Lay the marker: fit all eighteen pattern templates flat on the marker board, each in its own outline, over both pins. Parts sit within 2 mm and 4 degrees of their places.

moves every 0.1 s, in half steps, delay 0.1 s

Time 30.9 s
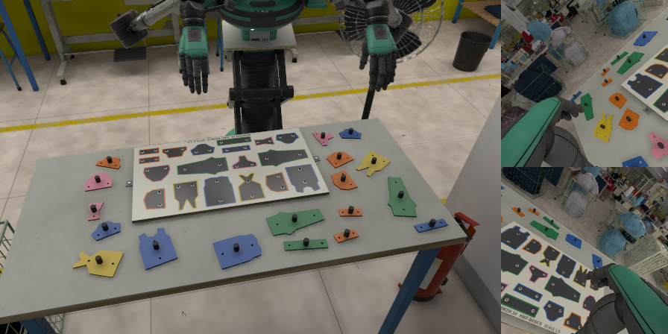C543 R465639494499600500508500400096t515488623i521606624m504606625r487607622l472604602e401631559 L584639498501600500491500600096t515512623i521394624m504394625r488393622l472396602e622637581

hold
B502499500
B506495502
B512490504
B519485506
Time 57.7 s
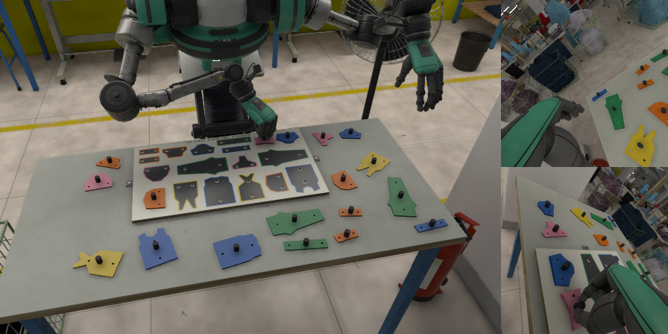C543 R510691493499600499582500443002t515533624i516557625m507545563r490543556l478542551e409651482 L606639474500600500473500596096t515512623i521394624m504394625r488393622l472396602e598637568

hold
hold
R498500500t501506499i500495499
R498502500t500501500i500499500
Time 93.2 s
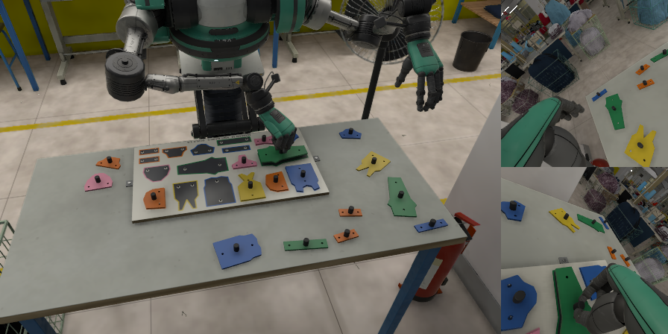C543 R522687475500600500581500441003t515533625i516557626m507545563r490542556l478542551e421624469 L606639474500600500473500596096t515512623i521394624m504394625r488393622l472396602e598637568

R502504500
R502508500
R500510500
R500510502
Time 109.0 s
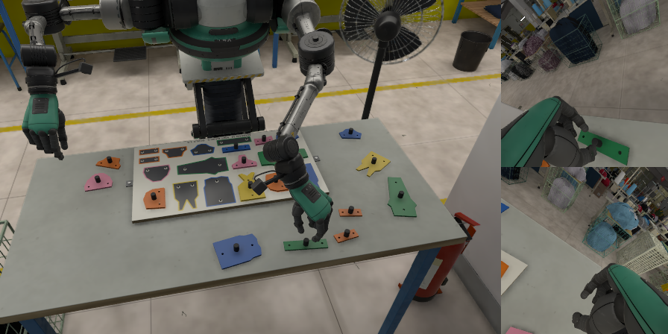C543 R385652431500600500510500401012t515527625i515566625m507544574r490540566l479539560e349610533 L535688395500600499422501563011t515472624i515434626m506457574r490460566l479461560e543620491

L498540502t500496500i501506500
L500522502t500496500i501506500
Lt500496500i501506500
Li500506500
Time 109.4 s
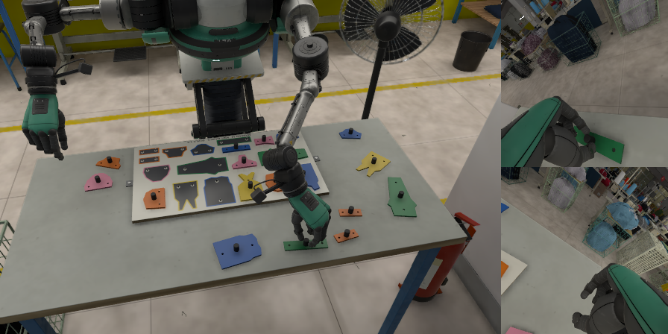C543 R385652431500600500510500401012t515527625i515566625m507544574r490540566l479539560e349610533 L535694396500600500422500563004t515468624i516441626m506457574r490460566l479461560e540624491

Lt500499500i500504499
Lt500494498i501507497m500500498r500499498l500500498
Lt501490497i502510496m500500497r500500497
L500500500r500500497l500500497
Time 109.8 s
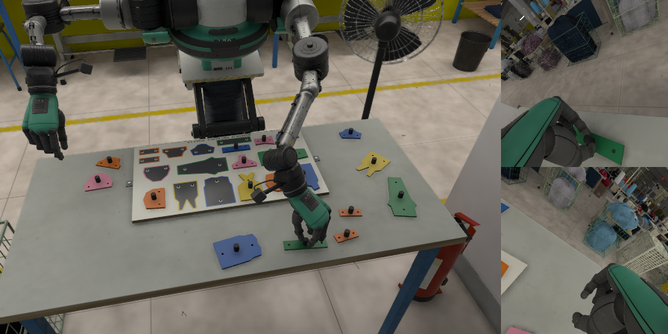C543 R385652431500600500510500401012t515527625i515566625m507544574r490540566l479539560e349610533 L535694396500600500422500563003t515468624i516443626m506456573r490460564l479461558e540624491

L500496500t501489497i502510497m500500497r500500497
L500474500m500500497r500500497l501499498
L500450502500502500500m500500497r500500497l501499498
L497438510500508500500i501511496m500500497r500500497l501499498
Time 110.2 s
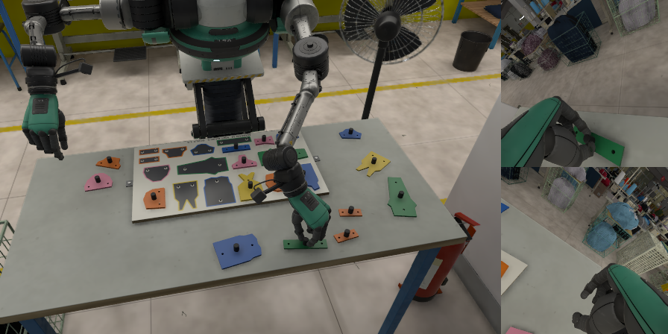C543 R385652431500600500510500401012t515527625i515566625m507544574r490540566l479539560e349610533 L535689396500600500422500563002t515467624i517443626m506456569r490460561l479460555e542621491

L489442523500520500500
L479460544500540500500m500500497r500499497l500500498e594460523
L470480565500556500500e607466536
L465496578502566500500m500500497l500500498e602476544
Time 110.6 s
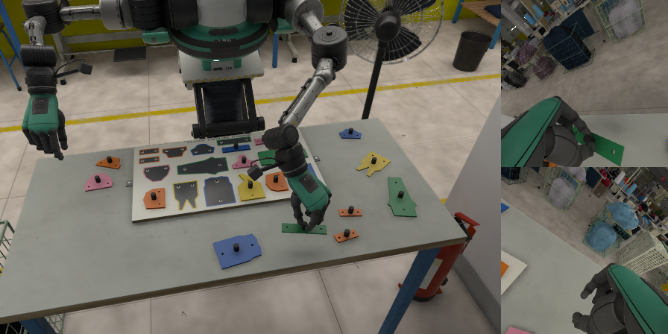C543 R385652431500600500510500401012t515527625i515566625m507544574r490540566l479539560e349610533 L532681402501600500436501577002t515467624i516444626m506456566r491459558l479459553e560614495

L463500580502568500500e589486547
L463500580502568500500m500499498r499499499l500499498e577488547
L463502578502568500500e567492548
L463500578502570502500e557492547
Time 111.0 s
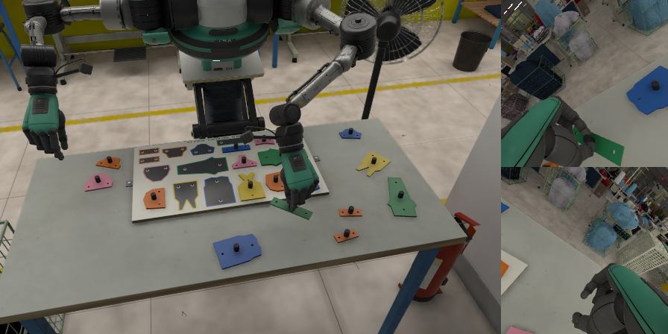C543 R385652431500600500510500401012t515527625i515566625m507544574r490540566l479539560e349611533 L523680420501600499483501599003t515467624i516444626m506455564r490458557l479459551e576611504

L463502578502570502500m500500499r500498499e549494544
L463500578502568500500e540492539
L463502578502568500500e538494539
L463500576502570502500e530492534
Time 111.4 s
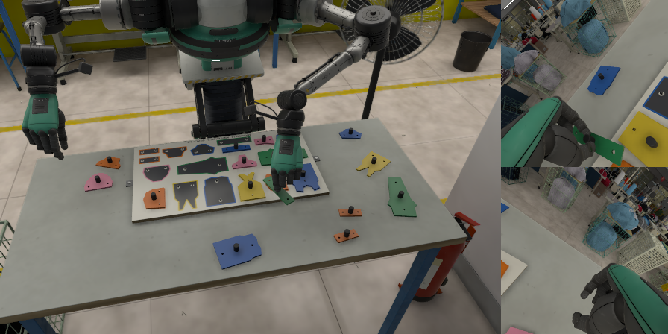C543 R385652431500600500510500401012t515527625i515566625m507544574r490540566l479539560e349610533 L517680434501600500525500597003t515467624i516444626m506455563r490457556l478459551e585609513

L463502576502570502500e525494529
L463498576502568500500e518492522
L463502578502568500500e514496518
L463500576500568502500e511500513
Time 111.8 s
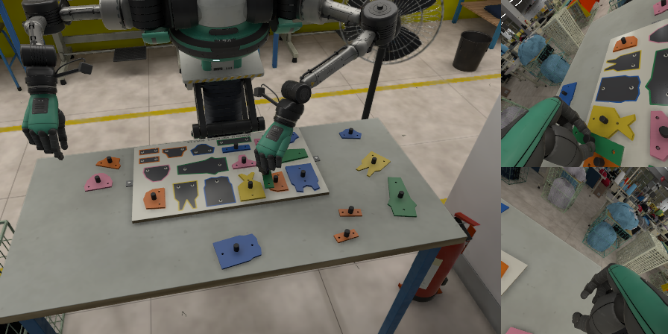C543 R385652431500600500510500401012t515527625i515566625m507544574r490540566l479539560e349610533 L509680449501600500567499574003t515467624i516444626m506455563r490457556l478459551e589608518

L463500576500568502500
L463500576502568500500
L461500576502570500500
L461500576502570500500
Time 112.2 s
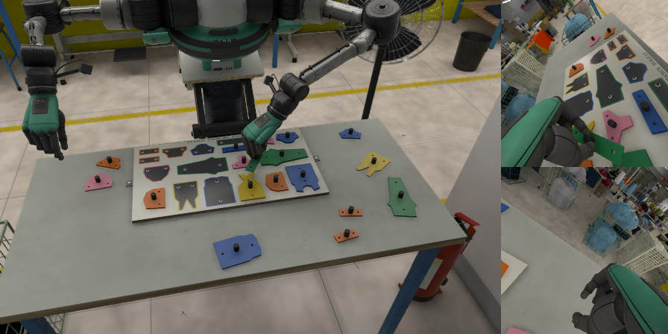C543 R385652431500600500510500401012t515527625i515566625m507544574r490540566l479539560e349610533 L501680467501600499596499529003t515467624i516444626m506455563r490457556l478459551e590610519

L461502578502568500500e488514484
L461502578502568500500e482510478
L461500576502568500500e479510473
L463500576502568500500e473512469
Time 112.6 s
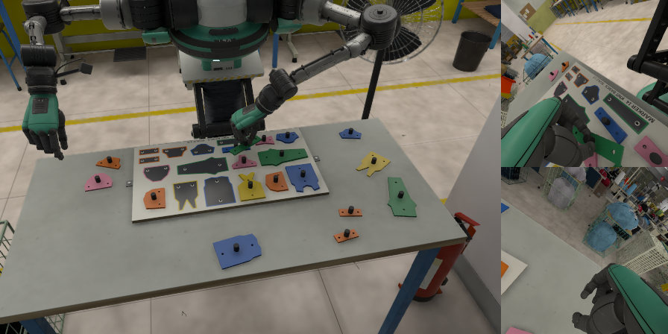C543 R385652431500600500510500401012t515527625i515566625m507544574r490540566l479539560e349610533 L493680483501600499598499482003t515467624i516444626m506455563r490457556l478459551e586613515

L465502574502564500500e469512468
L473512557500550500500e471514472
L482522536500532500500e478516479
L492532517502514500500e487518488
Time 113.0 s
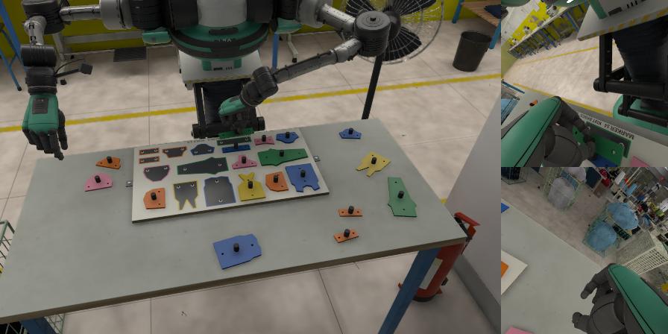C543 R384652431500600500510500401012t515527625i515566625m507544574r490540566l479539560e349610533 L487683495501600499585499448003t515467624i516444626m506455563r490457556l478459551e581615509

L498530504e493516495
L500520500e498508500
Lt502489497i501510497
hold
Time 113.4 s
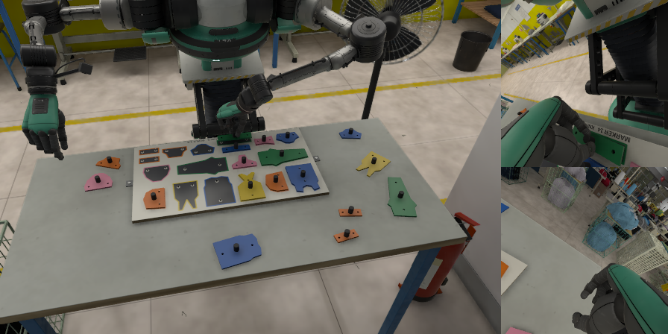C543 R385652431500600500510500401012t515527625i515566625m507544574r490540566l479539560e349610533 L487687495500600500585500447003t515467624i516444626m506455563r490457556l478459551e580617508

hold
hold
hold
hold
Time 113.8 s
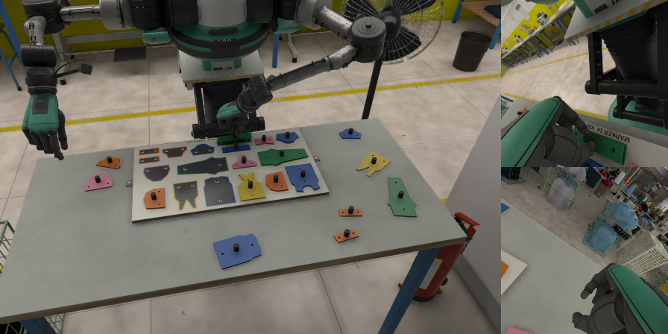C543 R385652431500600500510500401012t515527625i515566625m507544574r490540566l479539560e349610533 L487687495500600500585500447003t515467624i516443626m506455563r490457556l478459551e580617508

L498500500
L498502500
L498506502
L500510502
L500512500
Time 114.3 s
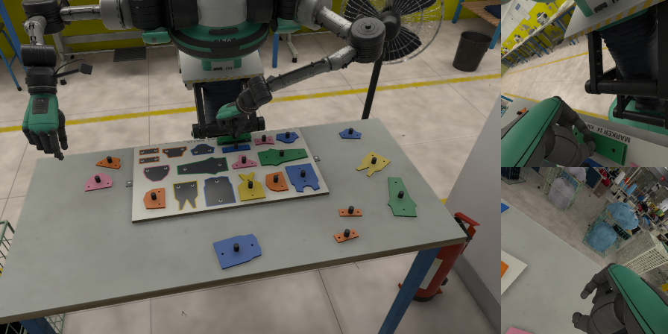C543 R385652431500600500510500401012t515527625i515566625m507544574r490540566l479539560e349610533 L486689495501600500585500447003t515467624i516443626m506455563r490457556l478459551e579618508

L500512500
L500510500
hold
hold
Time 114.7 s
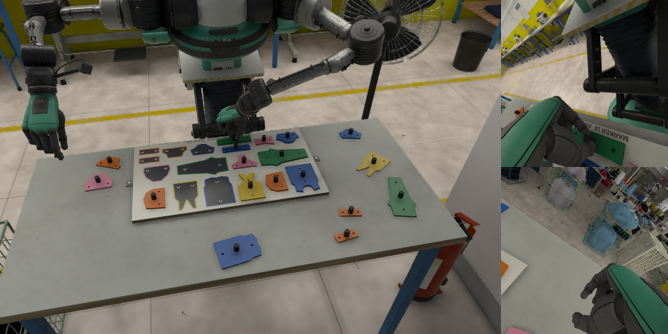C543 R385652431500600500510500401012t515527625i515566625m507544574r490540566l479539560e349610533 L486690495500600500585500447003t515467624i516443626m506455563r490457556l478459551e579619508

hold
L500500500t501494498i501507498
Lt500499500i500501500
L500502500t500501500i500499500
Lt500501500i500498500
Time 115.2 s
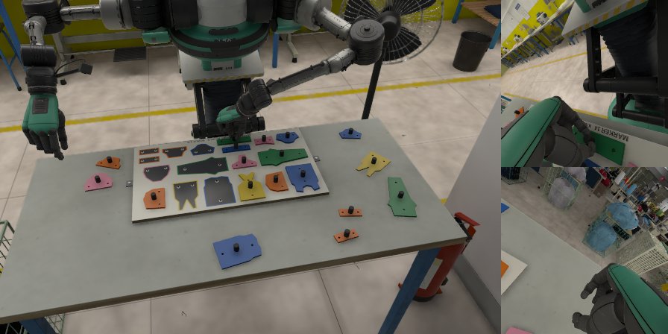C543 R385652431500600500510500401012t515527625i515566625m507544574r490540566l479539560e349610533 L486690495500600500585500447004t515468625i516442627m506455563r490457556l478459551e579619508

Lt500502500i500498500
Lt500503500i499497500
Lt500507500i499491499m500501503r500502502l500501501
L500496502t500505500i499493499m500500504r500501504l500501503
L500478502t500501500m500503506r500502507l501502506
